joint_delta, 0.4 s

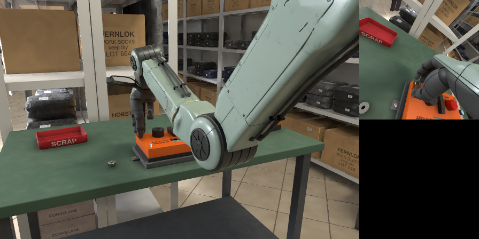R joints -10 31 86 -11 -82 18, 758 105 76, 0 1 -100, 99 -15 -1, 29, tips 20 32 149, 31 80 150, 8 80 150, -13 48 79. Torso joints 661. Base. Camera -110 280 367, 90 -32 -28, -34 -94 0

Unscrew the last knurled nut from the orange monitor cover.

R435556399297401858501t500500500i500500500m500500501r500500500
